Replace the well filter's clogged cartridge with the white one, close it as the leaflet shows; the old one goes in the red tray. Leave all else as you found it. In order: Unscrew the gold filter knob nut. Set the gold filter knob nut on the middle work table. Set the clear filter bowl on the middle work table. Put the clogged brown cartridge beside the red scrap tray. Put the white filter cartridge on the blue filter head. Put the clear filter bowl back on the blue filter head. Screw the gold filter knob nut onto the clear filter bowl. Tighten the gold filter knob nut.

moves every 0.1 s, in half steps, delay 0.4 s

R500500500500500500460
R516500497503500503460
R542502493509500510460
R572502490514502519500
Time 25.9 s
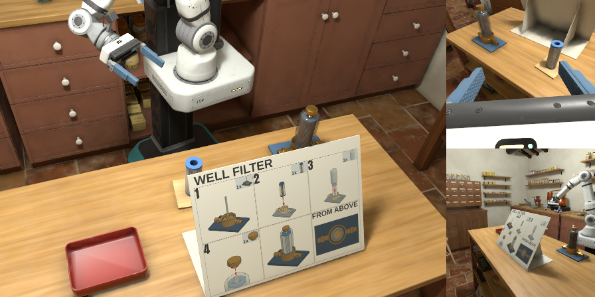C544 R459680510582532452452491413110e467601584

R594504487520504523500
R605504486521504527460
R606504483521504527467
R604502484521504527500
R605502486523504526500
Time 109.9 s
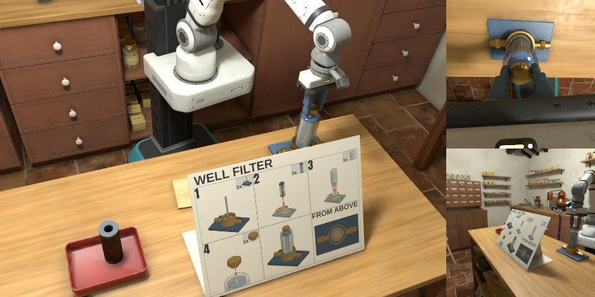C544 R572693496500600500411500454031e515609565

R500506500500614500500
R500506500500616500500
R500506500500618500500
R500506500500618500500
R502506499498616501500
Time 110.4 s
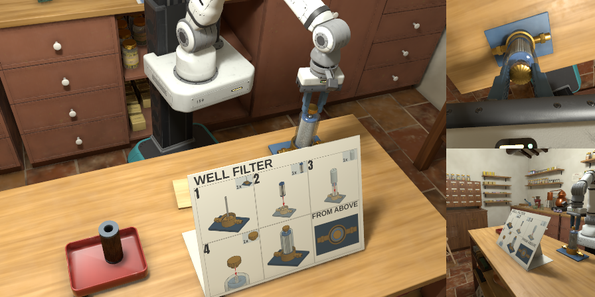C544 R572693496500600500400500495031e515609565

R502506499498616501500
R502506499500618500500
R502506499500618500500
R502506499498618501500
R502506499497616499500
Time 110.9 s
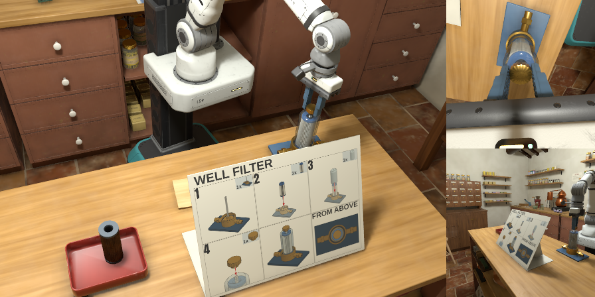C544 R571694496500600500445500583031e515609565

R502506499497616499500
R502506499500618500500
R501506497500618500500
R501506497498618501500
R501506497498618501500
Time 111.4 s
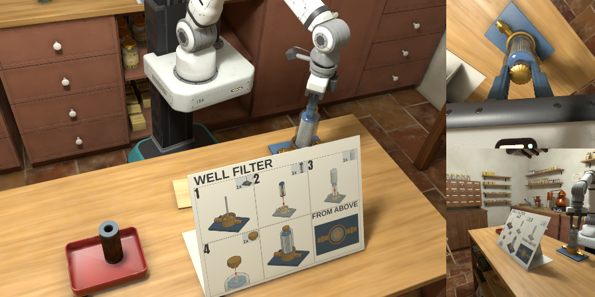C544 R571694496500600500545500589031e515609565

R501506497498616501500
R501506497498616501500
R501506497498618501500
R501506497500618500500
R499506498500616500500
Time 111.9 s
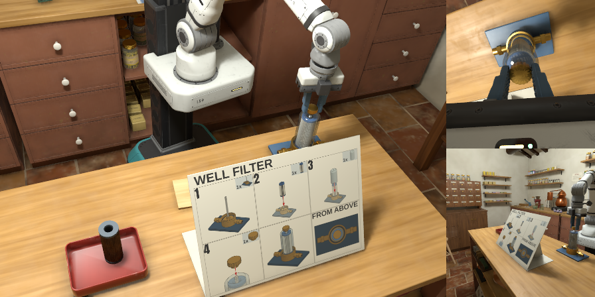C544 R572694496500600500600500505031e515609565

R499504498498616501500
R499502498498618501500
R499500498498618501500
R499498498498618501500
R499496498498616501500
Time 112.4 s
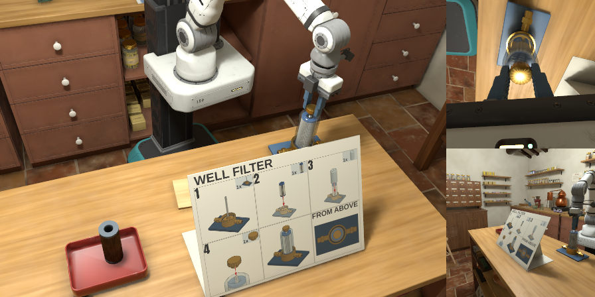C544 R572694496500600500555500417031e515609565

R499496498498608501500
R500496500498570501500
hold
R500496500498504501500
hold
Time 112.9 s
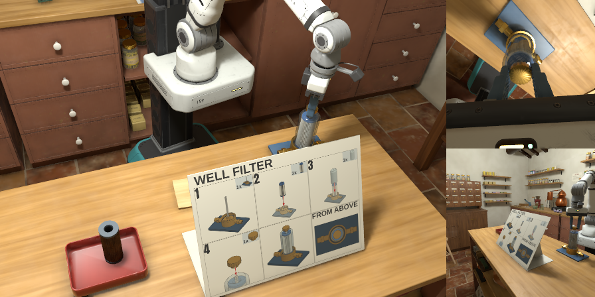C544 R572694496500600501455501411031e515609565

hold
hold
R500500500498500501510
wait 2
R500500500500500500500
R498500501500492500500
R498500501500454500500
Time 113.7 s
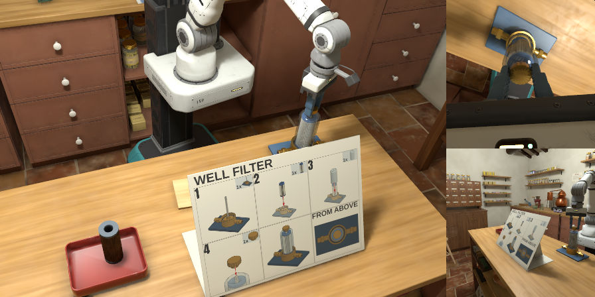C544 R572694496500600500437500422033e515609565

R500500500500412500500
R500500500500390500500
R500500500500384500500
R500500500501384502500
R500500500501384502500
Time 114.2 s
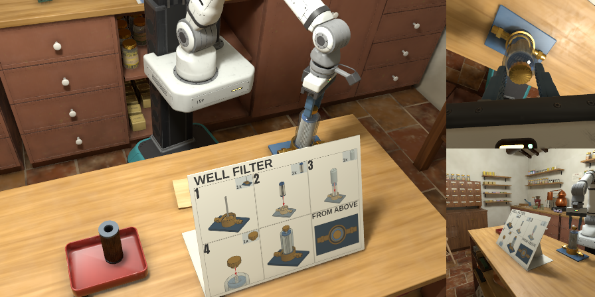C544 R572694496500600500448500415041e515609565

R500500500502384499500
R498498501502384499500
R500500500500384500500
R500500500500384500500
R500500500501384502500
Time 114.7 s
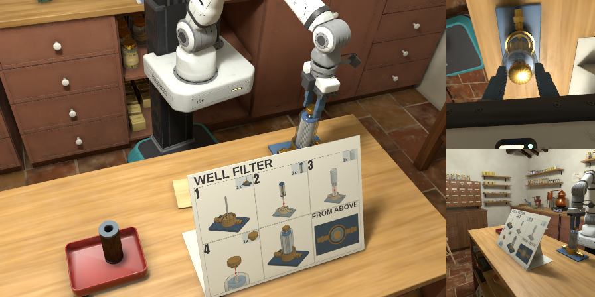C544 R572694496500600500546500411041e515609565

R500498500501384502500
R500500500500384500500
R500500500502386499500
R498500501502386499500
R500500500500384500500
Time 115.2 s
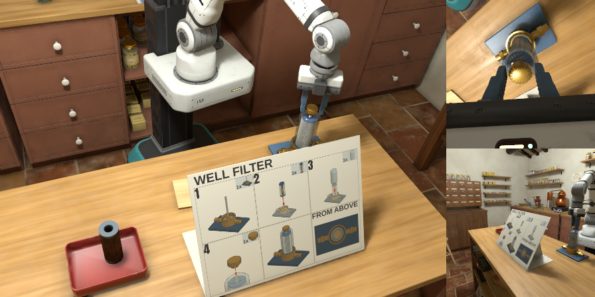C544 R572694496500600500600500496041e515609565

R500500500500384500500
R500498500500384500500
R500500500501384502500
R500500500500384500500
R501500502500384500500
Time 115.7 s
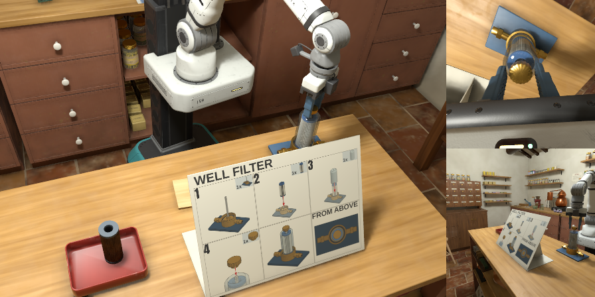C544 R572694496500600500554500584041e515609565

R500500500500384500500
R500498500500384500500
R500500500500392500500
R498500501500432500500
R498498501500474500500
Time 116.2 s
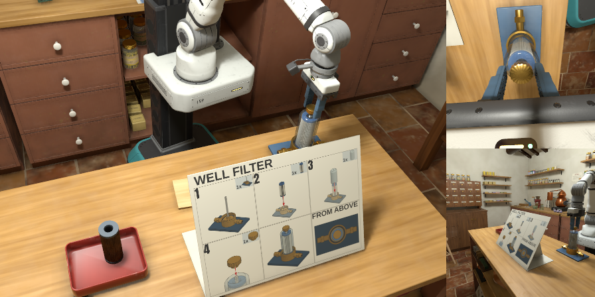C544 R572694496500600500454500589041e515609565

R500498500
R500500500500500500460
hold
R500500500
hold
